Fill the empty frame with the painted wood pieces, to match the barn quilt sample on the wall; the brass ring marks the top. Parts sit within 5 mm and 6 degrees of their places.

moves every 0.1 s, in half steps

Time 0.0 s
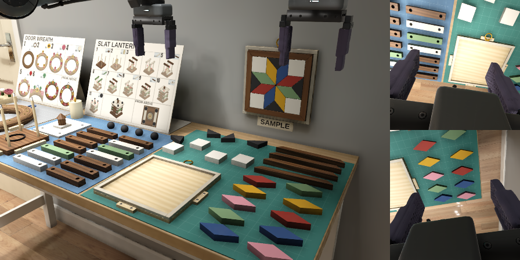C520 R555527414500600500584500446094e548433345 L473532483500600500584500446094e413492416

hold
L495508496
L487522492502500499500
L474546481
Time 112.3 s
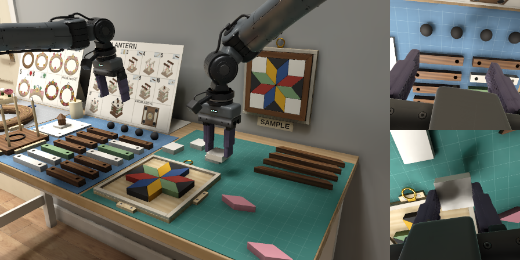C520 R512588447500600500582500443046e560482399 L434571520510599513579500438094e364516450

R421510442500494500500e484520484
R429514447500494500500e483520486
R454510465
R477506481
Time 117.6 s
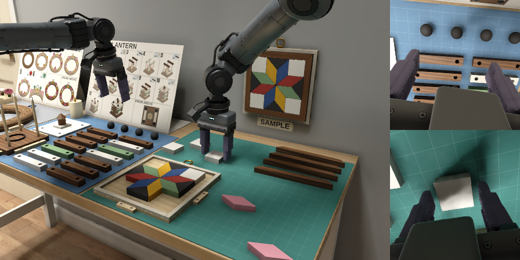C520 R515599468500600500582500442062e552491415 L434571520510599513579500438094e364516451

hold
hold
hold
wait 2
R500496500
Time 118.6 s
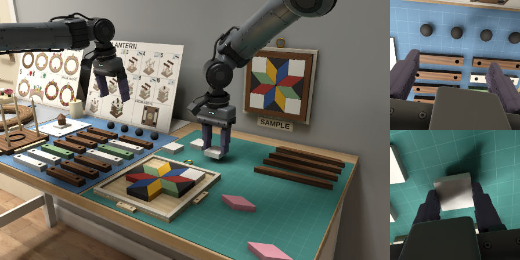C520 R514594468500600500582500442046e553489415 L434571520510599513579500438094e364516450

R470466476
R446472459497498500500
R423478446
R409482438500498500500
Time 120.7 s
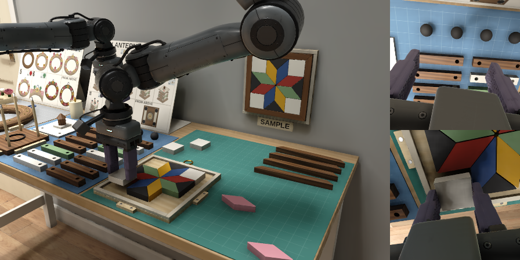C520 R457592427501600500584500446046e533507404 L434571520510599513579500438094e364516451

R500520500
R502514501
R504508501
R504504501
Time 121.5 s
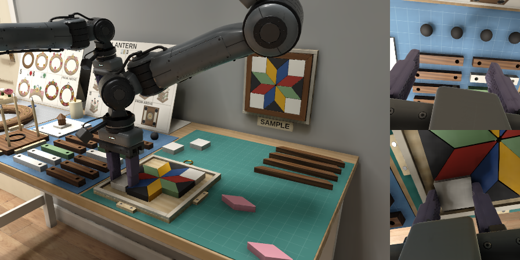C520 R458596427500600500584500446050e534506407 L434570520510599513579500438094e364516451

hold
hold
hold
hold
R500492500
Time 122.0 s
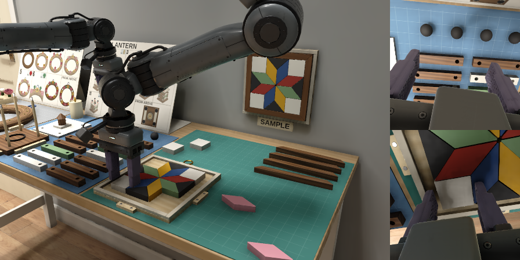C520 R458596427500600500584500446054e534506407 L434570520510599513579500438094e364516450

R502484501
R503478507
R508472520500500500508e494504484
R520468548500502500500
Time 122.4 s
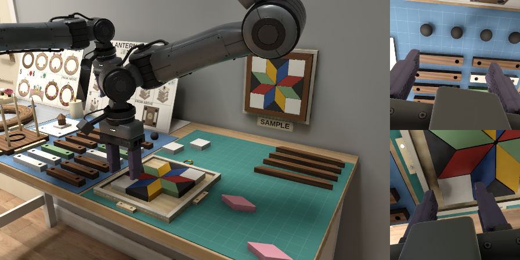C520 R459591429500600500584500446054e534507403 L434571520510599513579500438094e364516450

R533468575500504500500
R541476591500504500500
R545486598500506500500
R546492601498506499500
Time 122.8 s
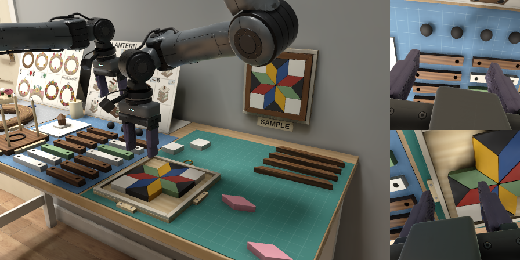C520 R467586449499600500582501443062e529510404 L434571520510599513579500438094e364516450

R546498601498506499500e495496565
R545506603e504490567
R546512601501504498500e502488560
R541516595501506498500e499488553
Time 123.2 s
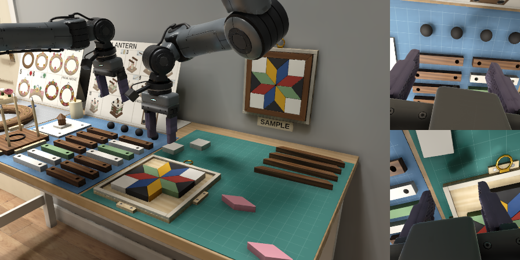C520 R478587471500600500580500440062e528508418 L434570520510599513579500438094e364516451

R534516583
R524510556500502500500
R513506526502502501500
R504504508
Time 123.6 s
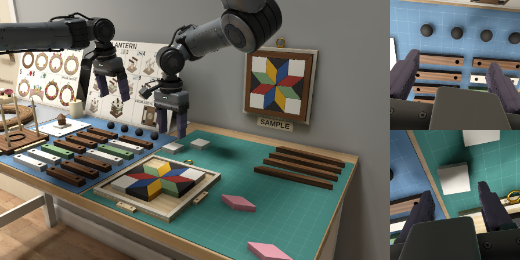C520 R483589484500600500579500438062e528507426 L434570521510599513579500438094e364516451

hold
hold
hold
R500512500
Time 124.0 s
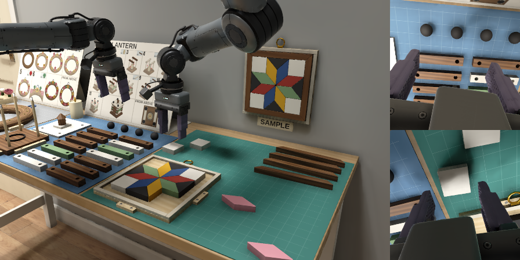C520 R483590485500600500579500438062e528507426 L434570520510599513579500438094e364516450

R500524500
R498534499
R500538500
R500530500
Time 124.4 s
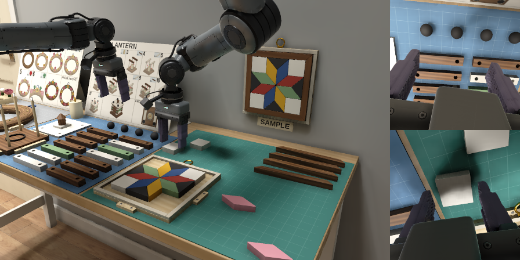C520 R483597485500600500579500438062e527507425 L434571520510599513579500438094e364516451

R500518500
R500508500500500500500
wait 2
R500500500500500500474
hold
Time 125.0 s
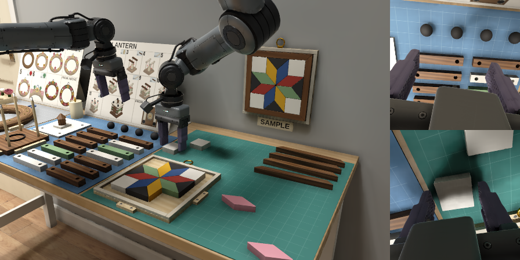C520 R483599485500600500579500438062e527507425 L434570520510599513579500438094e364516451

hold
hold
hold
hold
R502498501500500500490
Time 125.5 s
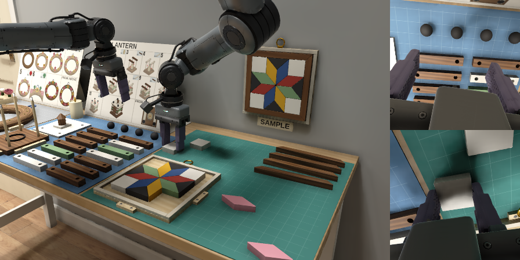C520 R483599485500600500579500438046e527507425 L434570520510599513579500438094e364516450

R502492501500500500490
R500482500
R500472497
R499466492
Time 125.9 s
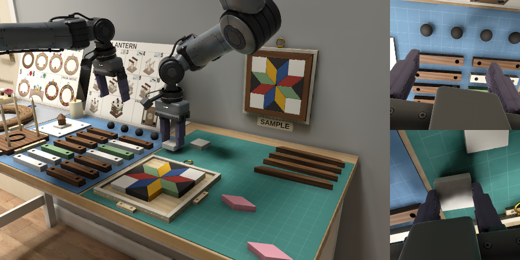C520 R483595484500600500579500438046e527507425 L434570520510599513579500438094e364516450

R492466473500498500500e508498489
R484470450498496499500
R476482419498492499500
R470492400500490500500
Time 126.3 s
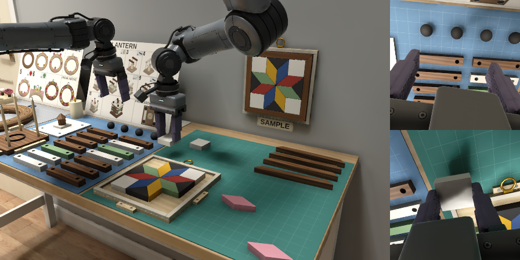C520 R480589473500600500581500441046e529508418 L434570521510599513579500438094e364516450

R470504398500492500500
R473512410500492500500
R481510440500494500500e513496465
R490506469e509496487
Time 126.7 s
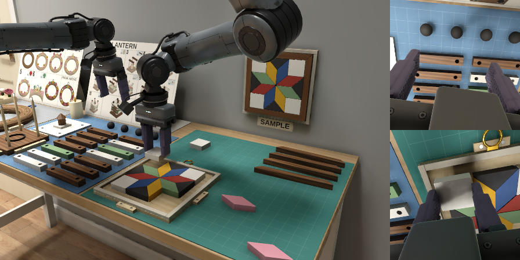C520 R474590454500600500584500446046e532508406 L434571520510599513579500438094e364516450

R497502490
R498500496499498502500
hold
hold
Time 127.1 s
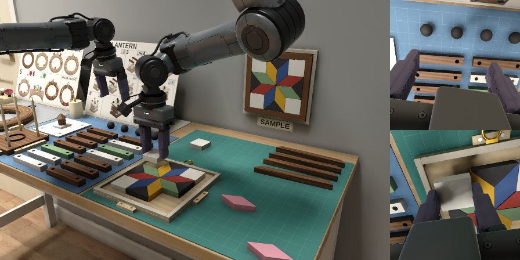C520 R474591453500600500585500447046e533508405 L434570520510599513579500438094e364516450

R498508499
R498514499
R498518499
R500520500
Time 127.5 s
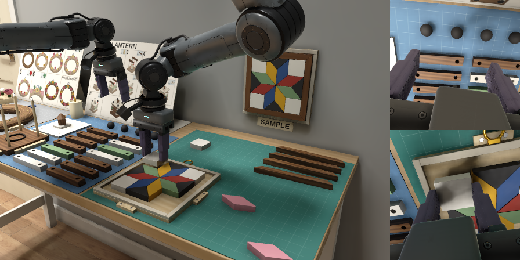C520 R473593453500600500585500447046e533508405 L434570520510599513579500438094e364516450

R501516498
R501510498
R501506496
R501502496500500500510
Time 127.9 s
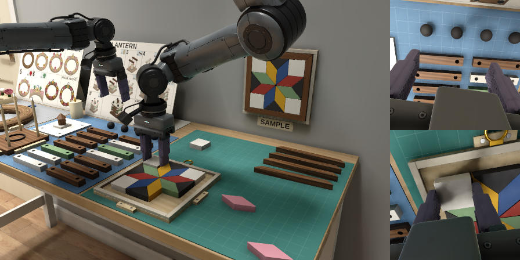C520 R474596452500600500585500447046e533507405 L434570520510599513579500438094e364516451

R501500498500500500508
R500500500
hold
hold
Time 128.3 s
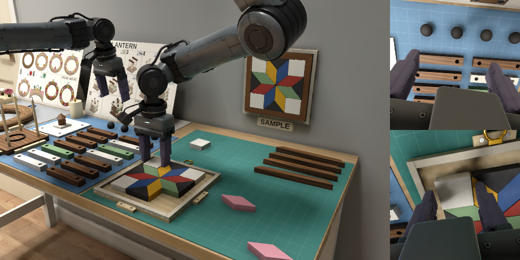C520 R474596452500600500585500447056e533507405 L434570520510599513579500438094e364516450

hold
hold
hold
R500494500
R502486501
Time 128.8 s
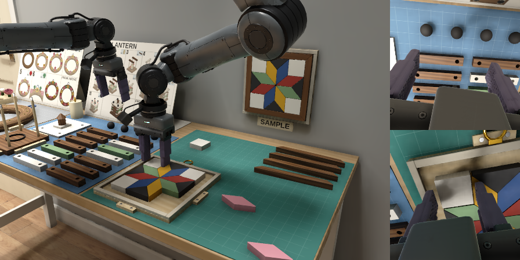C520 R474595452500600500585500447054e533507405 L434570520510599513579500438094e364516450

R507478507
R514470518500502500508
R530468541500504500500
R547470565500504500500e507492539
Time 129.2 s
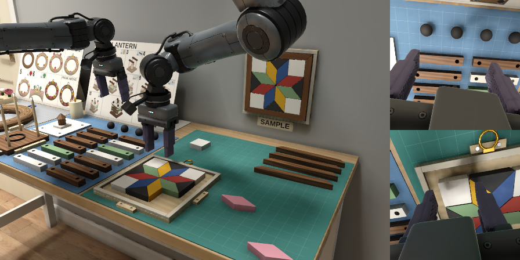C520 R477589456500600500584500445054e533507406 L434571520510599513579500438094e364516450

R560478582500506500500e510488551
R566488586498506499500e512486553
R566500586498506499500
R565506588500506500500
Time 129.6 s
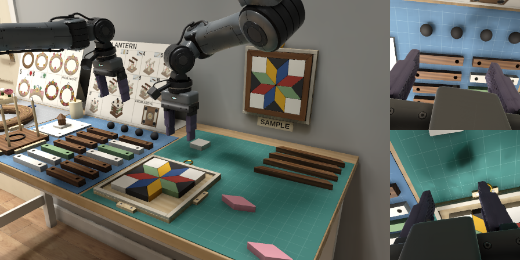C520 R491587475500600500581500442062e535504417 L434570520510599513579500438094e364516451

R561512580500506500500
R553514570501504498500
R536510550501504498500
R519506526
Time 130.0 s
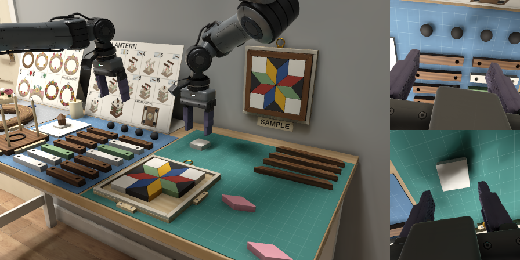C520 R503589490500600499579500439062e535502426 L434570521510599513579500438094e364516451

R507504507
hold
hold
R500512500
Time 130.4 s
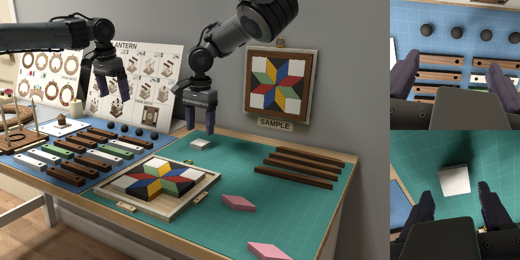C520 R504590491500600500579500438062e535502427 L434570520510599513579500438094e364516451

R500524500
R500534500
R500538500
R500530500
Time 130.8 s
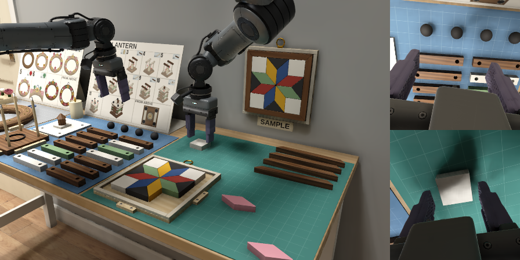C520 R504597492500600500579499438062e534503427 L434571520510599513579500438094e364516451

R500518500
R500508500
hold
hold
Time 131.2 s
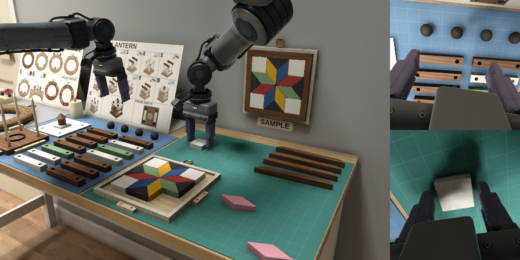C520 R504599492500600500579500438062e533503427 L434570520510599513579500438094e364516451

R500500500500500500474
hold
hold
hold
hold
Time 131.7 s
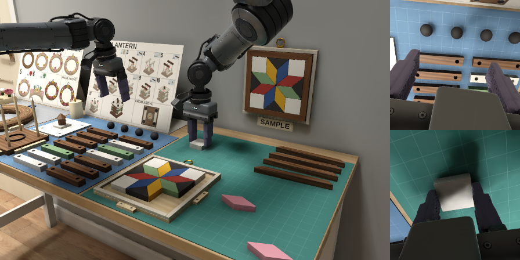C520 R504599492500600500579500438046e533503427 L434570520510599513579500438094e364516450

hold
R500498500500500500490
R500492500500500500490
R501482498
R500472497
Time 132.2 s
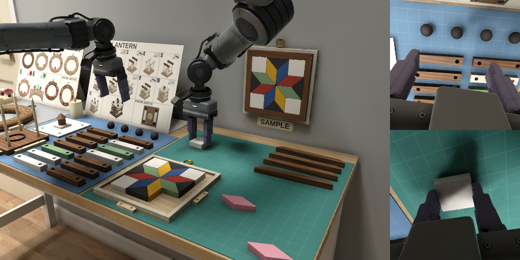C520 R504597492500600500579500438046e533503427 L434570520510599513579500438094e364516450

R497468493e513492495
R494468474500498500500
R489470450
R481476420499498502500
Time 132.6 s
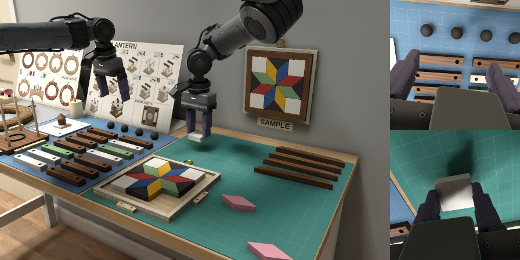C520 R502590486500600500579500439046e537502422 L434570521510599513579500438094e364516450

R475480401499496502500
R472486392500496500500
R470490390500496500500e521492422
R471494389e520486423
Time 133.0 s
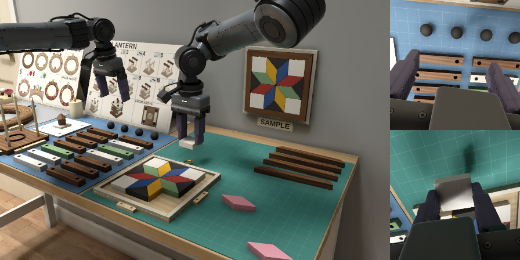C520 R496586462500600500581500441046e541502404 L434571520510599513579500438094e364516450

R473496390500496500500e517482421
R471502389500496500500e517476421
R471508389500496500500e518468422
R472512392499496502500e520460426
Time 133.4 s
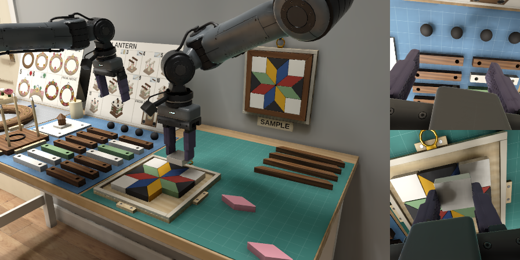C520 R490587437500600500583500444046e545496387 L434570520510599513579500438094e364516450

R472514394499496502500e522456437
R473516400502496501500e522458452
R478516411e518466468
R487510442501498498500
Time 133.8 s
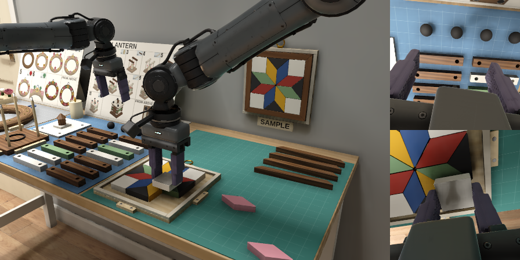C520 R484590415500600500584500446046e550488376 L434571520510599513579500438094e364516450

R495504472
R498502489
hold
hold
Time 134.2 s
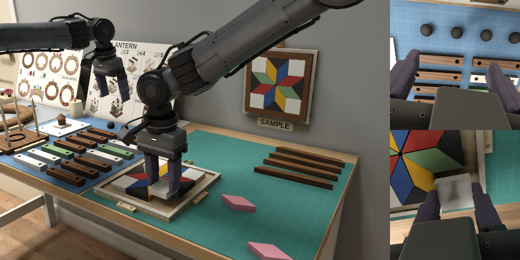C520 R483591411500600500584500446046e550487375 L434571520510599513579500438094e364516450

hold
R499508502
R499516502
R499520502
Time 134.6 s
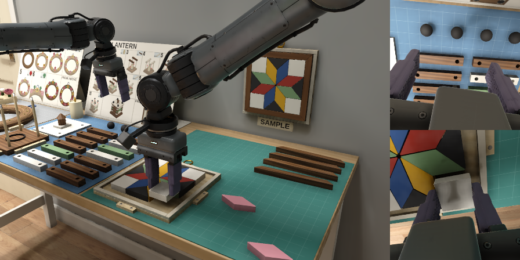C520 R483593411501600500584499446046e549488376 L434570520510599513579500438094e364516451

R500520500
R499514502
R499508504
R499506504
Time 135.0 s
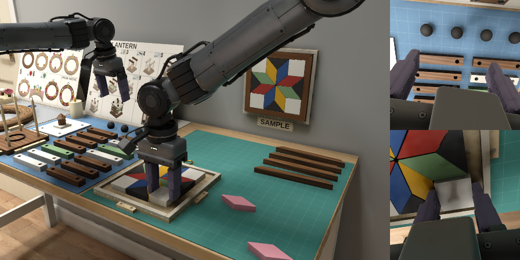C520 R483596412500600500584500446046e548490376 L434570520510599513579500438094e364516451

R499502504499500502510
R500500503499500502508
hold
hold
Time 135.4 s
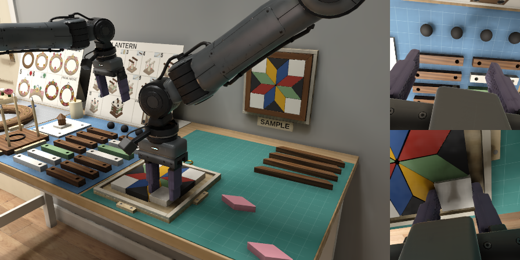C520 R483596412500600499584500446050e548490377 L434570520510599513579500438094e364516451

hold
hold
hold
hold
R500492500
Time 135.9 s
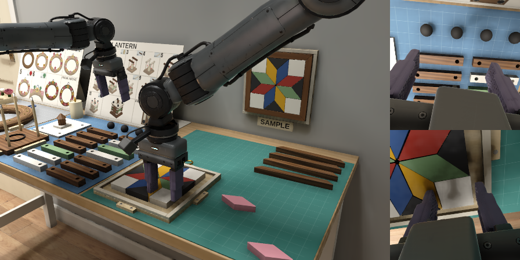C520 R483596412500600499584500446054e548490377 L434571520510599513579500438094e364516450

R500482500
R510470503501504498500
R524460507501514498494
R553458518500530500500e524460483
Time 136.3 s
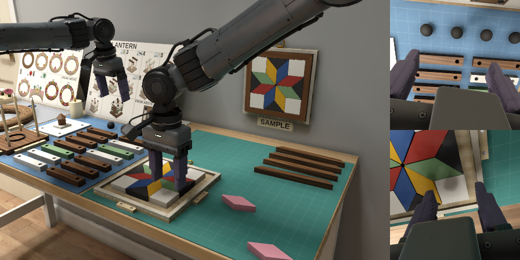C520 R486588413500600500580500440054e550486374 L434571520510599513579500438094e364516450

R582464529499546502500
R604472537500558500500
R613482538500562500500
R617490539500564500500
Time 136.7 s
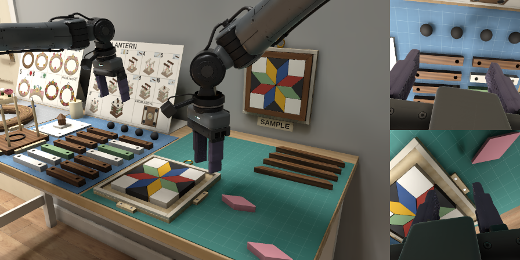C520 R510583421500600500546500411048e556476371 L434571520510599513579500438094e364516450

R618494542500566500500
R616500541500566500500
R610504539500562500500
R583506532500546500500e494510498
